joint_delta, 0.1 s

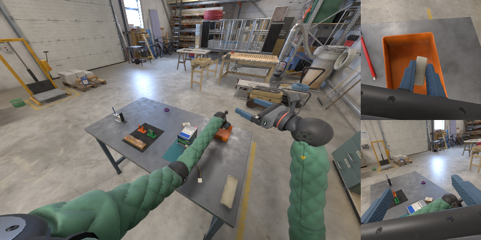R joints 18 22 3 142 -125 68 -9, 640 -193 504, 75 65 -7, 66 -75 10, 110. L joints 42 -15 -23 57 15 -63 165, 992 -228 84, 47 -41 -78, -66 -75 0, 19. Torso joints 853. Camera 149 10 775, 77 15 -62, 18 -98 0

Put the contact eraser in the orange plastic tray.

L500501501500501500499481
